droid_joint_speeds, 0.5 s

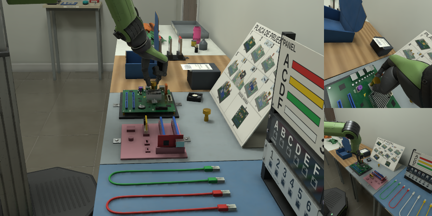R joints -53 102 120 -24 94, 379 -353 872, -2 0 -100, 98 18 -2, 10, tips 14 29 125, 17 62 125, 6 45 70, -11 43 62. Torso joints 728. Base. Camera -95 -1434 1273, 39 83 -39, 91 -42 2

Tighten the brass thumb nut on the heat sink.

[0.00, 0.00, 0.00, 0.00, 0.00, 0.83, -0.015, -0.039, 0.007, 0.001, 0.038, 0.010, 0.000, 0.000, 0.000, 0.000, 0.000, 0.000, 0.000, 0.000, 0.000, 0.000]
